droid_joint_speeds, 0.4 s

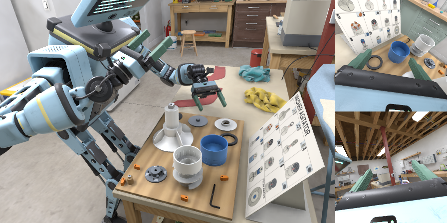R joints 28 83 12 129 59 20 -141, 454 -279 1288, 53 67 51, 79 -62 0, 110. L joints 64 21 -40 105 -131 54 -2, 583 2 934, 52 -73 -44, -80 -60 5, 104. Torso joints 407. Camera 698 -890 1443, -29 81 -51, 95 31 -5

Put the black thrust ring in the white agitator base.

[-0.70, 0.72, 0.01, 0.00, 0.10, -0.01, -0.23, 0.00, 0.11, -0.31, -0.19, -0.88, -0.27, -0.20, -0.16, 0.05, 0.004]
